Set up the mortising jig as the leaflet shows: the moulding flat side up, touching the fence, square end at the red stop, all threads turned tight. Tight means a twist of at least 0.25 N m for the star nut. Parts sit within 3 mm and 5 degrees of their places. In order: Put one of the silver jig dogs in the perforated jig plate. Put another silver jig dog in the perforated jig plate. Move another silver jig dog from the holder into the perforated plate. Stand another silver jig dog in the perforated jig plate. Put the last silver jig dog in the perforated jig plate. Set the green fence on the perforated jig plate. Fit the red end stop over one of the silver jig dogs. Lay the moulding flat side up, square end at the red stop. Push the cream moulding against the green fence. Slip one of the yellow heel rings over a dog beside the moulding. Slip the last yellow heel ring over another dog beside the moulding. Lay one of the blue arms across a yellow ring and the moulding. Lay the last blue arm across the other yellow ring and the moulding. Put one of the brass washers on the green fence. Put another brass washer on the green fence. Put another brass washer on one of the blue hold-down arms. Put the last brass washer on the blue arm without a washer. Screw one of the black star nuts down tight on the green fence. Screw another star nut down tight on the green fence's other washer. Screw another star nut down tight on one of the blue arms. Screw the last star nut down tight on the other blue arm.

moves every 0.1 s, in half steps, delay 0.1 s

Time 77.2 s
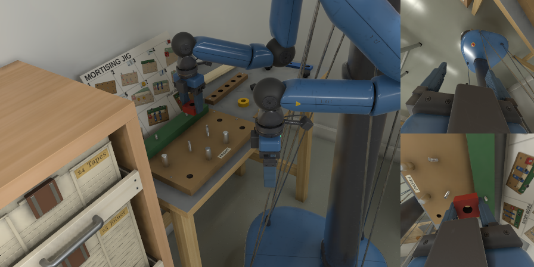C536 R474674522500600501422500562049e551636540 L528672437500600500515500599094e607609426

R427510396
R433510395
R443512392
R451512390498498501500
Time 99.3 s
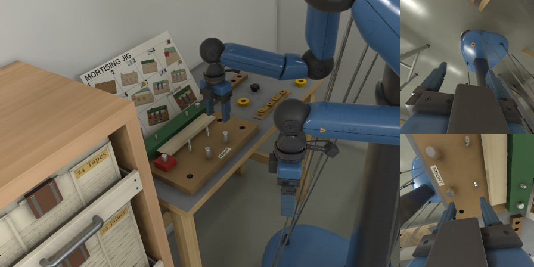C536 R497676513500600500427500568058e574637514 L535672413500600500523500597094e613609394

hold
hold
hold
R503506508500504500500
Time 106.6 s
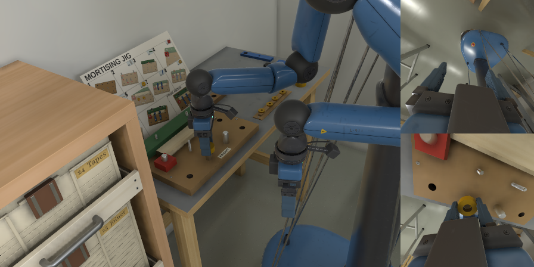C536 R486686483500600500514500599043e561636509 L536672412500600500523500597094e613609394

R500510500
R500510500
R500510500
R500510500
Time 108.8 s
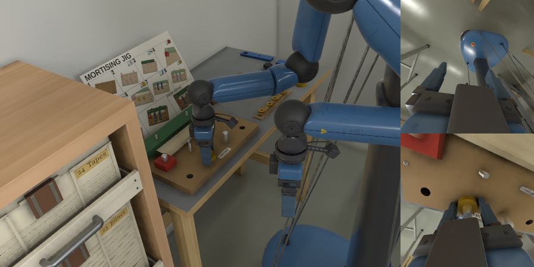C536 R486692483500600500514500599054e562636509 L536672412500600500523500597094e613609394

R501450502500500500504
R502456506
R501466516
R505476543
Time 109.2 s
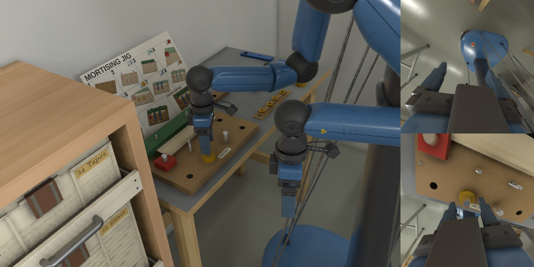C536 R486682484500600500514500599054e561636509 L536672412500600500523500597094e613609394

R508484572
R515490599
R522494616
R529498621
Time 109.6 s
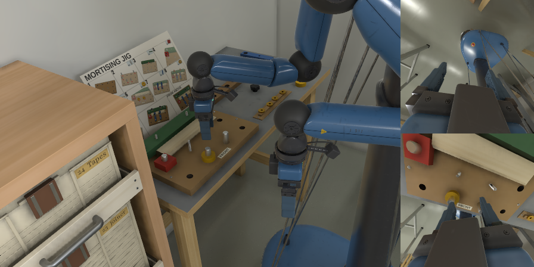C536 R488678498500600499514501599058e565636512 L535672412500600500523500597094e613609394

R535504622
R541508620
R547508618
R554510614
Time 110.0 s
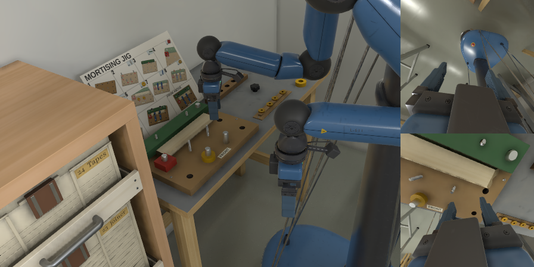C536 R496678525500600499514501599058e573637514 L536672412500600500523500597094e613609394

R560512612
R568514609
R574514604
R581514597
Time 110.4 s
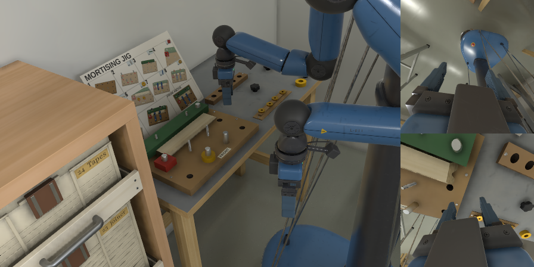C536 R509681549500600499514501599058e578637512 L536672412500600500523500597094e613609394

R586516594
R592516587
R599516580
R604518574
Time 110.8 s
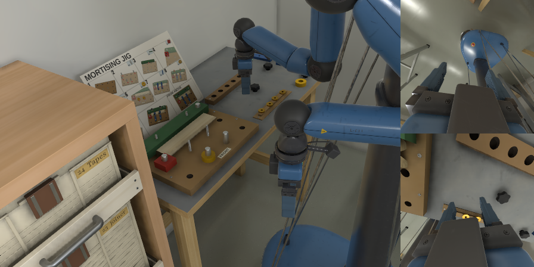C536 R527684569499600499514501599058e578636509 L536672412500600500523500597094e613609394

R608518569
R611516562
R615516557
R616516552
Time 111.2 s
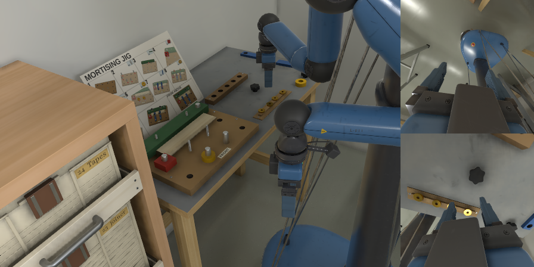C536 R551687584499600499514501599058e576637509 L536672412500600500523500597094e613609394

R614516546
R601516535
R583514525
R553510517
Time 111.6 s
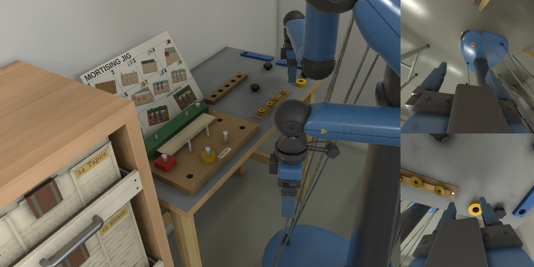C536 R575691594499600500514501599058e575637514 L536672412500600500523500597094e613609394

R526508509
R509506503
hold
hold
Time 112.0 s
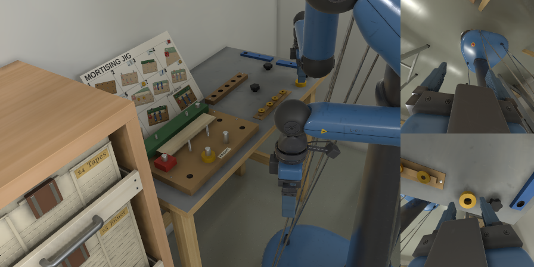C536 R582693596500600500514500599058e575637516 L536672412500600500523500597094e613609394

R498508501
R498516501
R500522500
R500522500
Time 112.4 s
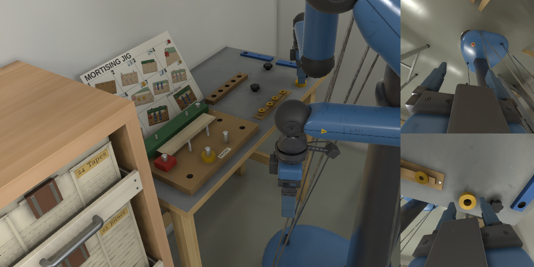C536 R582695596500600500514500599058e575637516 L536672412500600500523500597094e613609394

R500520500
R500516500
R500508500
R500502500
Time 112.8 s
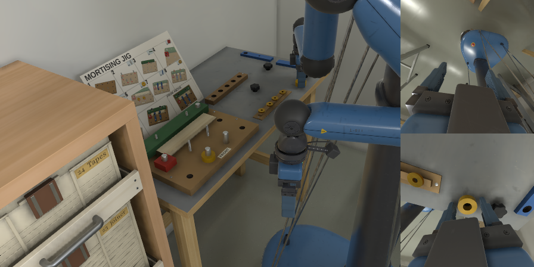C536 R582699596500600500514500599058e575637517 L536672412500600500523500597094e613609394

hold
R500500500500500500475
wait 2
R500500500
hold
